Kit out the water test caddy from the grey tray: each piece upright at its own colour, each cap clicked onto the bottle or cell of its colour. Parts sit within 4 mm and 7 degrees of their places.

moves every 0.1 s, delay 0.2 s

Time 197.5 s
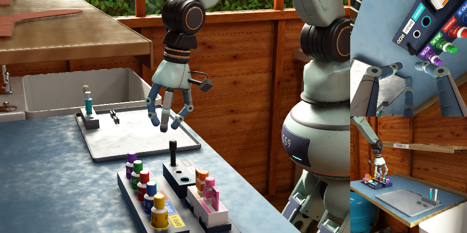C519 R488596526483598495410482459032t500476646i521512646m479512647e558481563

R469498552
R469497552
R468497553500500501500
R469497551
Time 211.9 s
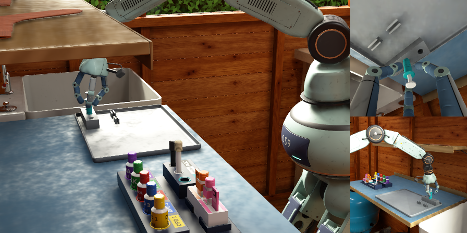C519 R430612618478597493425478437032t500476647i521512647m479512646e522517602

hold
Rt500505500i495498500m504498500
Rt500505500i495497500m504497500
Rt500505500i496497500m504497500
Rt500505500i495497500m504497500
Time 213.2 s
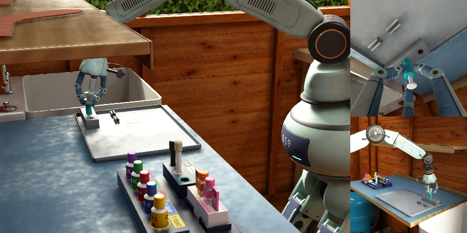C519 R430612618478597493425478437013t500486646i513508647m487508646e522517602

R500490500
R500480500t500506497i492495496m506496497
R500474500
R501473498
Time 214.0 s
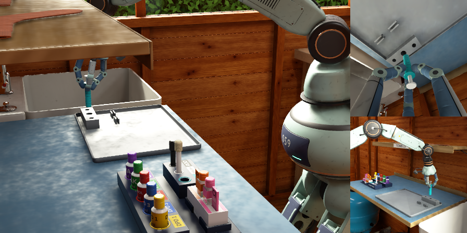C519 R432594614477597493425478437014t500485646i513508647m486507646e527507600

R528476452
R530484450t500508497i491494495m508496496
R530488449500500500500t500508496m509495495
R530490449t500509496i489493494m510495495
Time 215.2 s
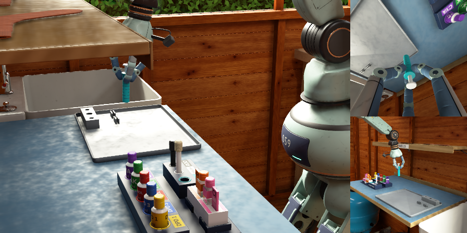C519 R470575549476597494425478437013t500486646i513507647m487507646e561477574

R531494448499499500500
R531496448
R531499447499500500500
R531504447
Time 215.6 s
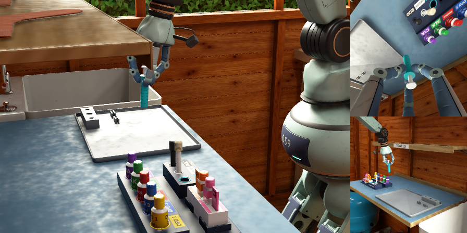C519 R484572526476597494426477437013t500486646i513507647m487507646e567475569

R530511449
R528518451
R524528458
R520537467
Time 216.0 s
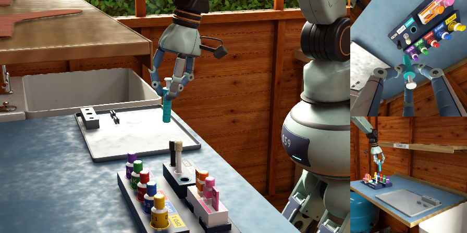C519 R497577504475597494426477437013t500486646i513507647m487507646e568476561

R512540479
R505538490
R502533497
R501525500
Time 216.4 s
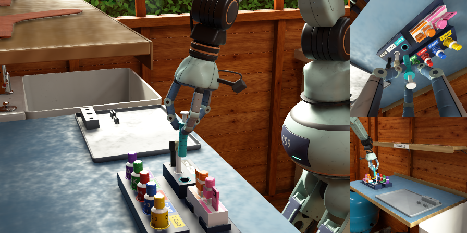C519 R502593494476597494426477437013t500486646i513507647m487507646e564482551

R500513500
R500503500500500501500
hold
hold
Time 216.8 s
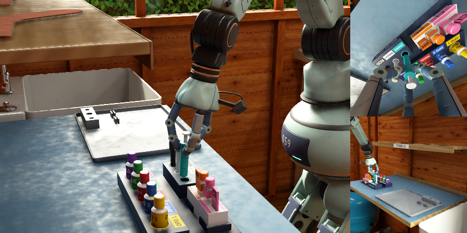C519 R503600493475597494426477437013t500486646i513507647m487507646e562484549

R499502501500500496500i490493494m509494495
R498504501500500493500
R498504500500500495500
R500504500500500498500
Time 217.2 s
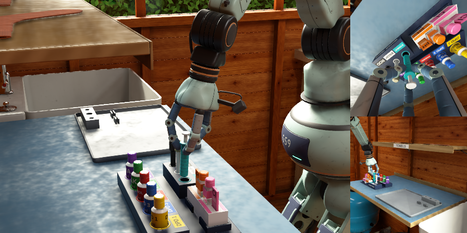C519 R502601494480598494425480437013t500486646i513507646m487507646e561485548

R501505500
R500506500
R500508500
R500510500
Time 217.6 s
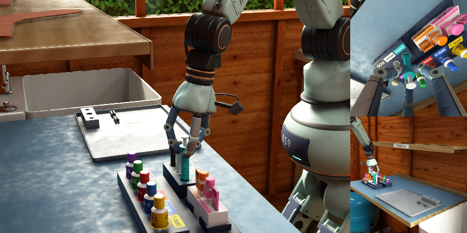C519 R502603494482598494424482437013t500486646i513507646m487507646e559487548

R500514500
R500515500
R500512500
R500508500
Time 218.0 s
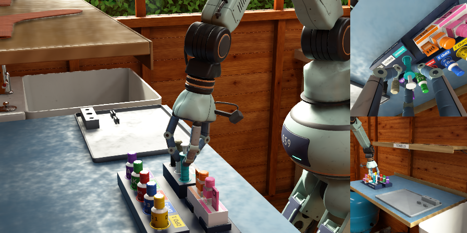C519 R502608494482598494424482437013t500486646i513507646m487507646e558489546

R500505500
hold
hold
hold
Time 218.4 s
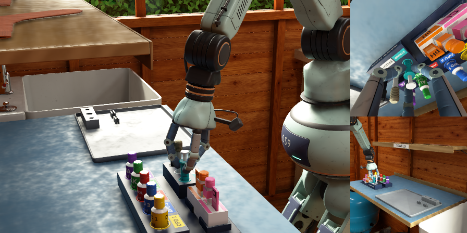C519 R502611494482598494424482437013t500486646i513507646m487507646e557490545

R500499500t500505498i495496497m504497498
R500498500t500501500i499500500m501500500
R500498500t500498500i502501500m498501500
R500498500t500496500i503502500m497502500
R500498500t500491499i507504499m493504499
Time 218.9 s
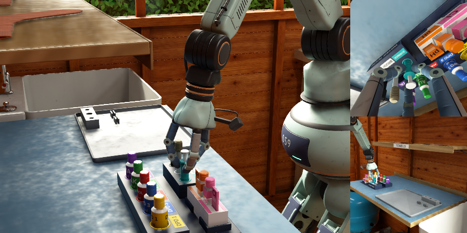C519 R502610494482598494424482437015t500485647i513508647m486508646e557490545

R500497500m494504500
R500494500t500495500i505502500
R500489500
R500482500
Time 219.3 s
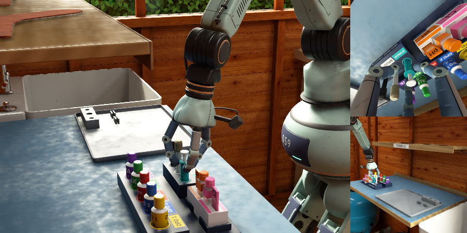C519 R502609494482598494424482437030t500476646i519511646m480511646e558489546

R500477500
R500476500
R500481500
R500489500
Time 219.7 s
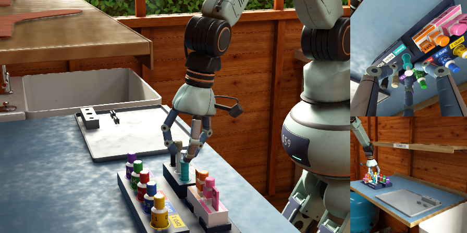C519 R502601494481598494424482437032t500476647i521512646m479512646e561485549

R500496500
hold
hold
hold
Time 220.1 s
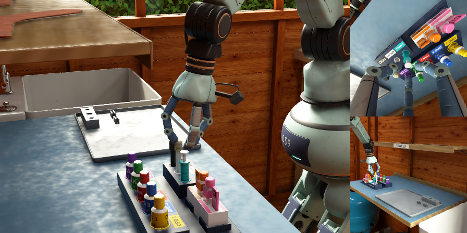C519 R502597494482598494424482437032t500476647i521512646m479512646e562484550

R503496493500500498500t500505500i496498500m503498500
R506493484501500496500
R510495473503500494500t500505500i496498500m503498500
R512500466503500492500t500505500i496498500m503498500
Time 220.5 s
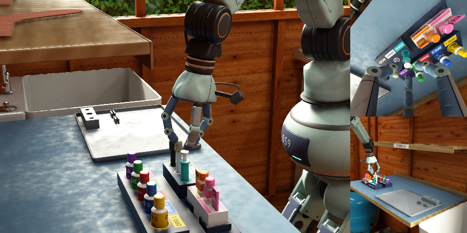C519 R503595492483598494424483437028t500478647i519511646m480511646e562485548

R512504465503500491500t500505500i496498500m503498500
R512506469503500492500t500505500i496498500m504498500
R508509478502500494500t500505500i496498500m504498500
R506512485501500496500t500505500i496498500m504498500
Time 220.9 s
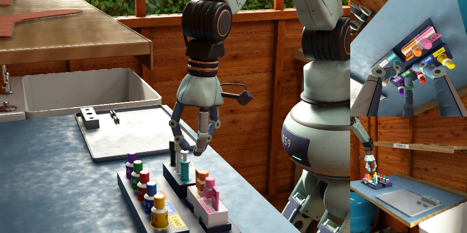C519 R508596478495600499423495437018t500484647i515508646m484509646e559493538

R502508493t500505500i496498500m504498500
Rt500505500i496498500m504498500
Rt500505500i496497500m504498500
Rt500505500i496497500m504498500
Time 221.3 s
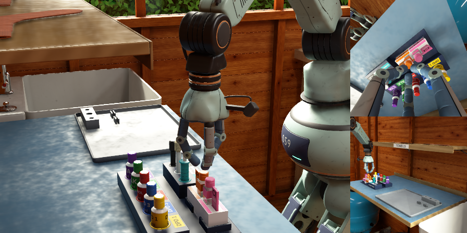C519 R511599472500600501423500437007t500491647i510506647m488507646e557497534

Ri495497500m504498500
Rm504497500
R500501500t500502499m505497500
R501503500t500504498i495497497m503498498
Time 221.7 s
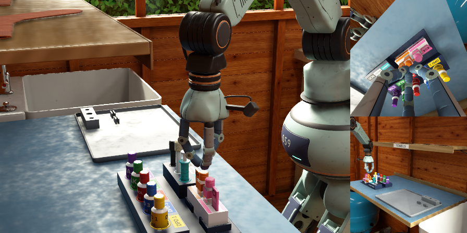C519 R511599472500600500423500437000t500494648i507505648m492505647e557497534

R501506500t500505497i493496496m504497497
R500509500m504497497
R499511500t500506497i493495496m505497497
R500513500
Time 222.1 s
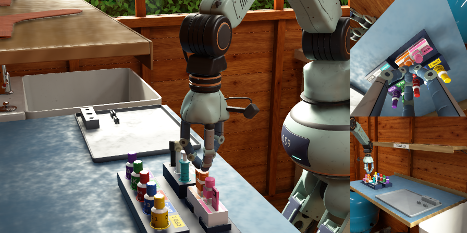C519 R511601472500600500423500437000t500494647i506504648m493505647e557498534

R500518500t500516491i480488486m518489487
R500518500t500526482i469481472m530482474
R499516500t500531477i464478463m535479465
R499510500
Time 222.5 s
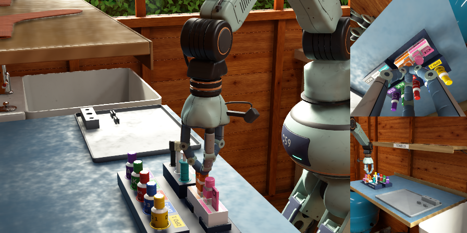C519 R511602472499600499423499437000t500495646i505504646m493504646e557498533

R499502500
R500493499
R500486497i465478464m534480466
R503485490
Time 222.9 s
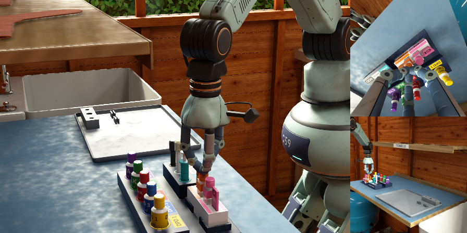C519 R511602472500600500423500437000t500496646i504505646m494504646e557498534

R507492483
R506502482
R504507488
R502506494
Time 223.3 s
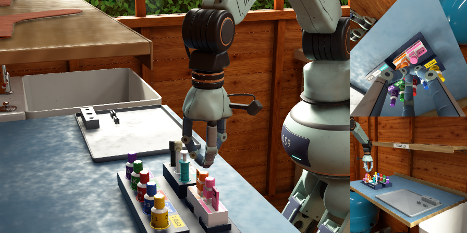C519 R513598467500600500423500437000t500496646i504505646m494504646e558499531

hold
Rt500524482i470481472m529483474
Rt500518488i476485481m522487482
Rt500512492i483489488m515491489
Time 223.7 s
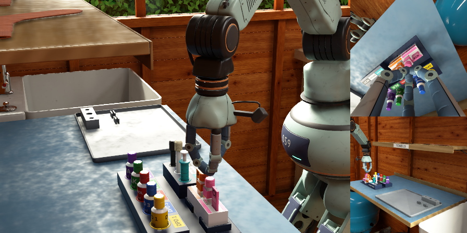C519 R513599465500600500423500437000t500496646i505505646m494504646e558501530

R500503501t500505496i491494494m507496495
R500506501t500501498i497498498m502499498
R500509500m502500498
R500511500
R500513500
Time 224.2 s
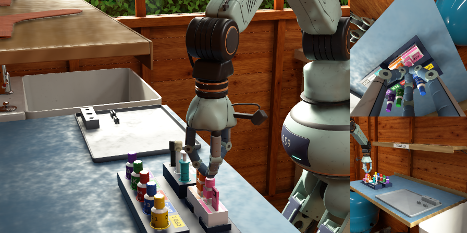C519 R513602465500600500423500437000t500493646i506505647m492505646e558501529

R500517501t500508496i490494494m510495495
R500518500t500519488i476486482m523487483
R499516500t500529480i466480468m534481469
R499509500t500529480i466479467m534481468
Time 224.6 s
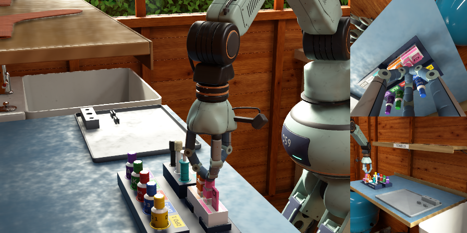C519 R513603465499600499423499437000t500495645i505505645m493504645e557502529

R499502500
R494494497500500500500t500528480i466478467
R487486493499500502500m534480468
R475486485498500504500t500528479
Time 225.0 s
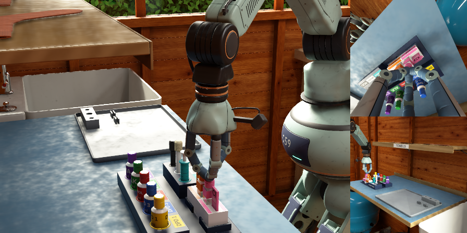C519 R512602464500600500423500437000t500496645i504505645m494504645e557502529

R463491477498500506500t500529479i466477465
R459497475498500507500m534480467
R463501477498500507500
R472506483498500505500t500529478
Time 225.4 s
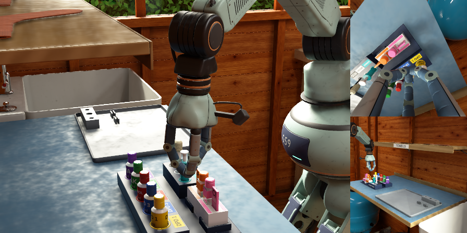C519 R498597456492600497423492437000t500496646i504505646m494504645e553511525

R482510489499500503500
R491507494t500524483i471480473m529483475
Rt500518488i477484481m523487483
Rt500511493i484489489m515491490
